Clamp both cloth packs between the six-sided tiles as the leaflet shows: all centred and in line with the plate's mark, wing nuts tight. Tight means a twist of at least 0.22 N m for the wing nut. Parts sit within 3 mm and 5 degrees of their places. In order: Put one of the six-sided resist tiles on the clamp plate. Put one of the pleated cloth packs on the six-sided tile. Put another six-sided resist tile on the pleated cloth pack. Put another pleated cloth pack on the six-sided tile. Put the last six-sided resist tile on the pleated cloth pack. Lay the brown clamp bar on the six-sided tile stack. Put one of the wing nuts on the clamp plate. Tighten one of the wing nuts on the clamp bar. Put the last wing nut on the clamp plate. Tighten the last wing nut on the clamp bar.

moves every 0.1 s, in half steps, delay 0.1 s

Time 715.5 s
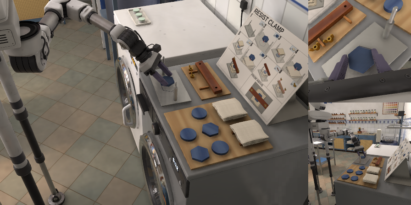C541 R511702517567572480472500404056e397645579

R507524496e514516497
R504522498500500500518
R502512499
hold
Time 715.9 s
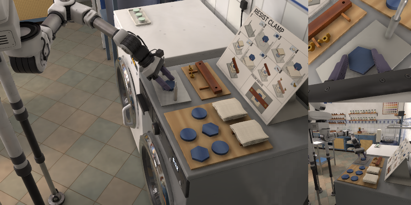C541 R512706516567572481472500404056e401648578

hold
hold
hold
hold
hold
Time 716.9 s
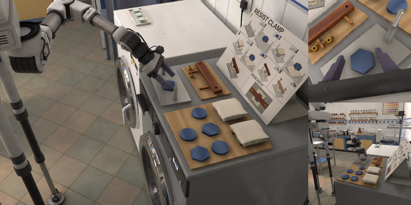C541 R513701516567572483476500403074e400645578

R514400488499482498536e519438488
R534412470499480498500e554438478
R554432451501478497500
R568462433501480497500
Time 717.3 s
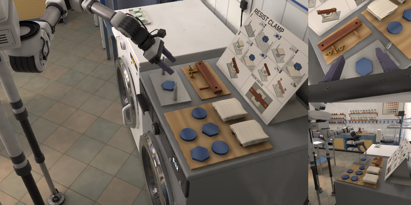C541 R515682514569571491488500401074e405633576

R575482425499482498500
R578496424499484498500
R578500424501484497500
R577500424501482497500e610492424
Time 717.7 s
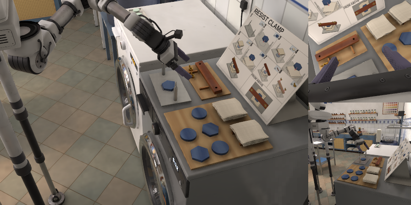C541 R530677500571571500501500400110e428630566

R576500423501482497500e602494418
R575508425501482497500e595502413
R574520428499482498500
R564542440499482498500
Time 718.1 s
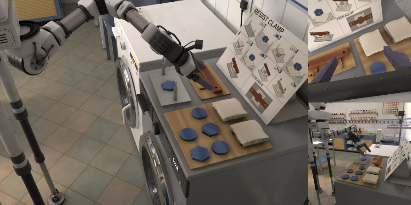C541 R546677484571570510513500401110e449629550

R548562452501482497500
R530570470501484497500
R517566485501488497500
R509552496500492500500
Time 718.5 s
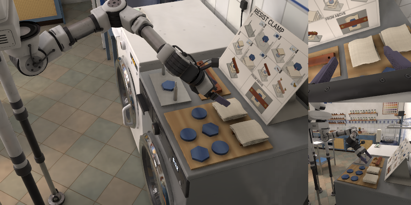C541 R556687474570569519525500403110e462636535

R504536498500496500500
R502516499
hold
hold
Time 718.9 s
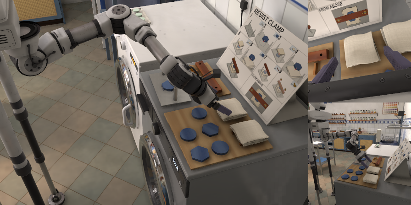C541 R557695473569569521529500404110e464640533

R509508505
R522514509
R535524512500498500500
R542526513
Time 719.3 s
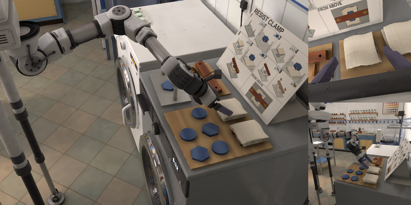C541 R559697474569569521529500404110e465641533

R536530509
R524530508
R513526505500500500500
R505522502
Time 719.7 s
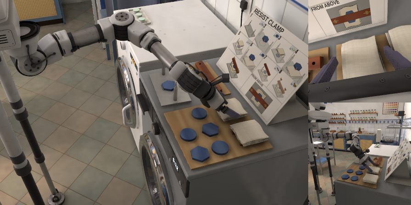C541 R566702476569569522530500405110e467646530

R502514499
hold
hold
R498498501500500500472
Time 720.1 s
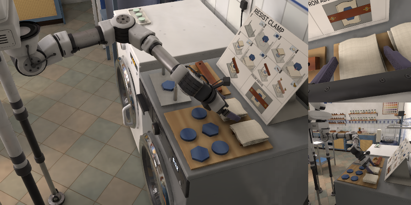C541 R567706476569569522530500405110e467647529

hold
hold
hold
hold
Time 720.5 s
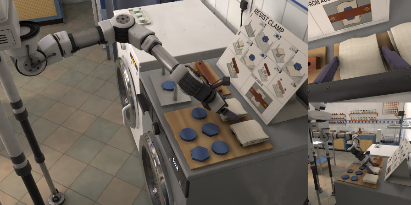C541 R567705476569569522530500405096e467647529

hold
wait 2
R502484499
R502464499e496474502
R500434500e495460503
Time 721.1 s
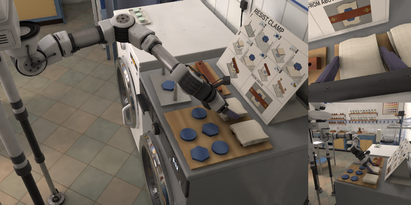C541 R567703476569569522530500405095e467647529

R496414502500502500500e493450504
R488400508
R475400517500502500500
R446428535500502500500
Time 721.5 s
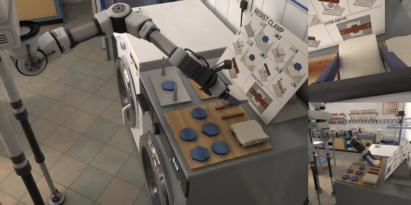C541 R565686477569569521529500404095e465637531

R420462550
R406488562
R401498562500502500500
R401502562
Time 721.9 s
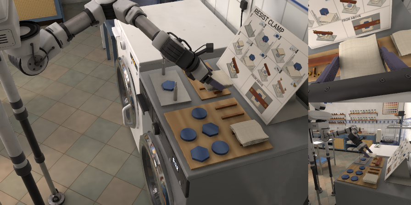C541 R549678487570568520528500404095e455630544

R399502563499502503500
R399502563e409486569
R399502563500502500500e400484565
R401502562500502500500
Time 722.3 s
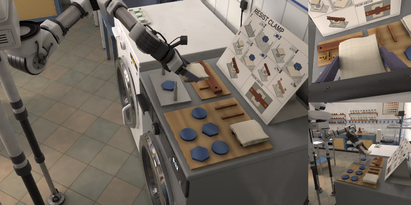C541 R529678500570569519526500404095e438627559

R401502562
R407514559
R416530552501502502500
R443550535
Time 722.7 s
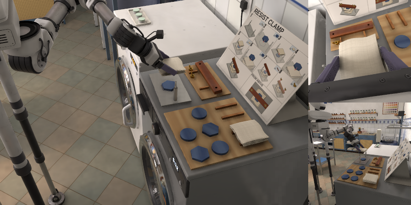C541 R510680512570569518525500403095e416626571

R469562519
R489556505e496530511
R496540502e503520505
R500518500500502500500e501508502
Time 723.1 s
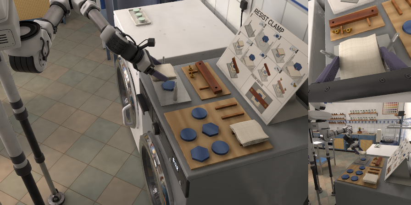C541 R504691516570569518525500403095e408633575

Re498504501
R500500500
R500500500
hold
R505506502
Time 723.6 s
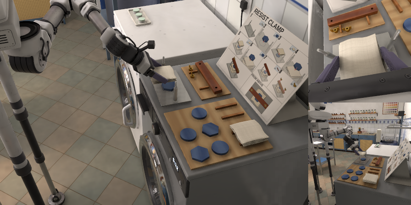C541 R504692516570569517524500403095e408634575

R516516505
R526530507499498498500
R532540506
R529540506e525524497
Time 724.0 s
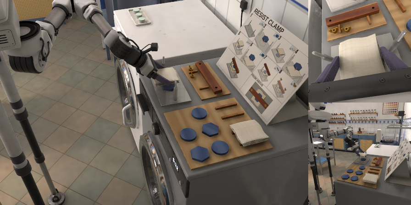C541 R508697517570569518525500403095e410637575

R520534504
R510526502
R503524501
R503518501500500500515
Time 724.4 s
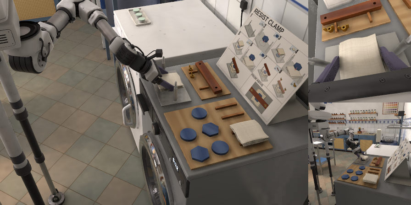C541 R511703517571569518525500403095e414641575

hold
hold
hold
hold
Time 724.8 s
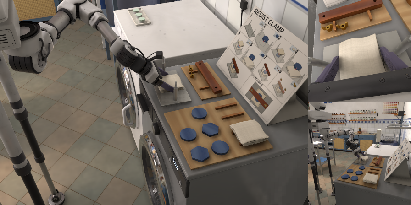C541 R511705517570569518525500403103e414643575

hold
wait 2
R500482500
R500462500500498500500
R500432500e493452495
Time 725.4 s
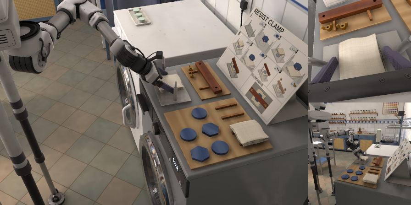C541 R511704517571569518525500403110e414643575

R502412499500498500464e491436491
R506398486500498500500
R515402468501496502500
R530432434
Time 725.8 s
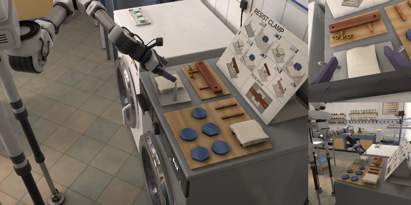C541 R512688517570569519526500403110e413631573

R544468407500496500500e601476448
R550492393e617486434
R551498390500496500500e615490426
R548498389e607496418
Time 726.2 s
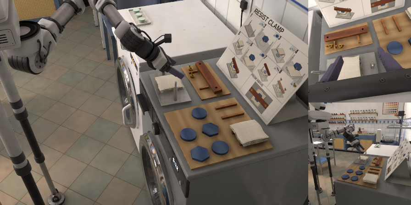C541 R519679500569569521529500404075e431625563

R548500389498498501500e600502413
R551500390498498501500e591504408
R551500390500498500500
R549502391500498500500
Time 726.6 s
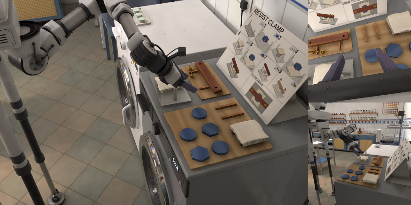C541 R530678478568570522531500405074e451625546

R546506395500496500500
R542532408
R533558426500498500500
R520576459
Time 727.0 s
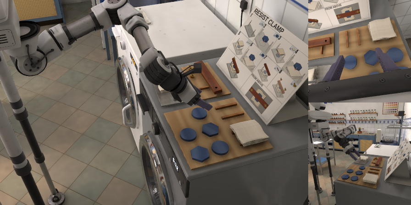C541 R539681457567570524533500406074e465628526

R508574485499498498500
R500558500
R498540501
R500520500
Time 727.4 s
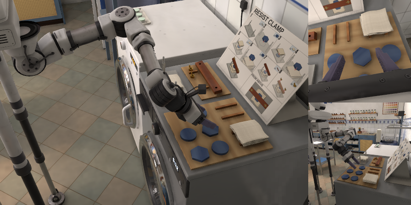C541 R542695451567570525534500406074e470636519

R500508500
hold
hold
R509512505
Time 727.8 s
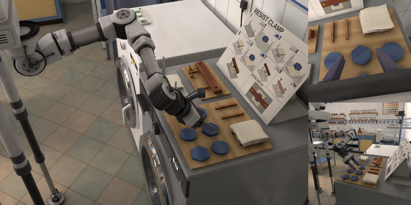C541 R541697451567570524534500406074e470638519

R520524508499500503500
R522536509
R520538508
R512536505500498500500
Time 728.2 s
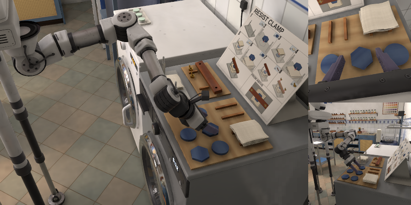C541 R545702453566571524534500406074e471640519

R507530501
R502518499
hold
hold
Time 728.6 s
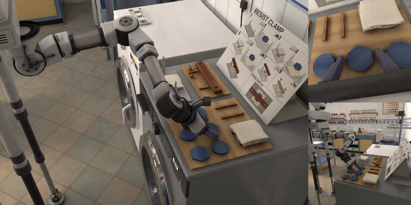C541 R546708453566571525535500406074e471644518

R500500500500500500469
R500500500
hold
hold
hold
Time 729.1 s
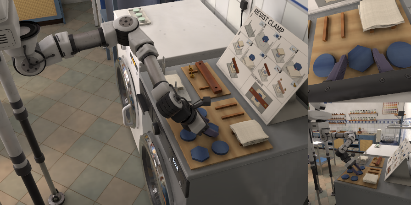C541 R546708453566571525535500406056e471644518

hold
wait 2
R500482500
R501462502500496500500e497474499
R499436503500494500500e496458495
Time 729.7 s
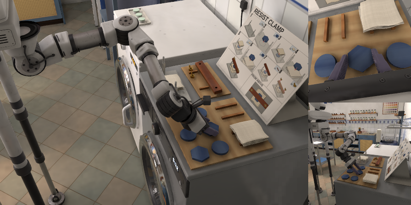C541 R546705453566571525535500406056e471643519

R499416503500490500500e495454494
R497398504500488500500
R493392512500486500500
R474412537500486500500
